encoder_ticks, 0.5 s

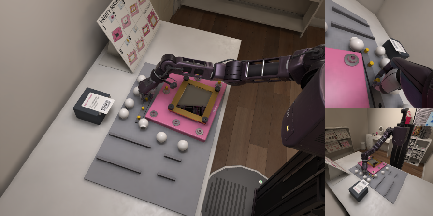R joints 43 16 -25 60 -134 64 150, 620 -120 33, 0 0 -100, 77 64 0, 1, tips 12 30 104, 13 49 105, 6 37 56, -8 34 51, -18 33 46. Torso joints 700. Base. Camera 374 517 943, 15 -55 -82, -95 -32 4
2539,2229,1758,2729,526,2771,3750,1,12,30,104,13,49,105,6,37,56,-8,34,51,-18,33,46,700,0,0,2048

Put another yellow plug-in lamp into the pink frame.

2515,2242,1747,2911,485,2871,3880,0,14,47,98,16,33,99,6,38,52,-8,34,49,-18,34,44,700,0,0,2048
